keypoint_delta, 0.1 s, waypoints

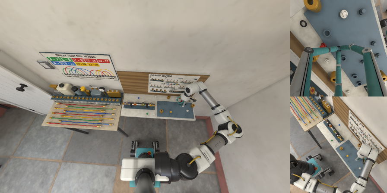R 357 948 423, 0 100 0, -90 0 -44, 7, tips 0 -9 197, 10 5 198, -9 4 198. Base. Camera 980, 0 88 47, 100 1 0

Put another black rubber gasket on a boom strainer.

R491493500495501498503500502t500514494i480489491m520489491 B500500500
